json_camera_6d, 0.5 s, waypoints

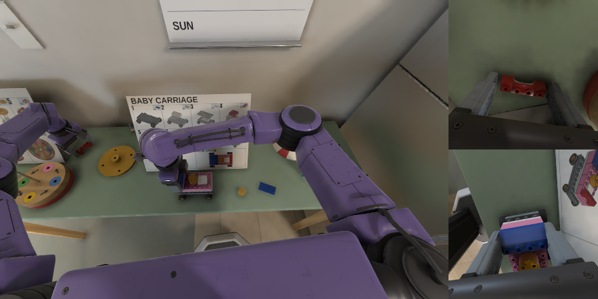R -158 104 565, 0 55 84, -2 -84 55, 63. L -631 -11 724, -11 51 85, -43 75 -50, 76. Base. Camera 617, 0 -55 -83
{"right": {"position": [-0.158, 0.104, 0.565], "rotation": [-1.000, 0.016, -0.014, -0.021, -0.837, 0.547], "gripper": 0.063}, "left": {"position": [-0.631, -0.011, 0.724], "rotation": [0.897, 0.421, -0.133, -0.427, 0.751, -0.504], "gripper": 0.076}, "base": [0.000, 0.000, 0.000]}

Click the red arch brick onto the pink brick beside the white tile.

{"right": {"position": [-0.158, 0.104, 0.566], "rotation": [-1.000, 0.016, -0.014, -0.021, -0.832, 0.554], "gripper": 0.076}, "left": {"position": [-0.631, -0.010, 0.725], "rotation": [0.897, 0.422, -0.132, -0.427, 0.752, -0.502], "gripper": 0.052}, "base": [0.000, 0.000, 0.001]}
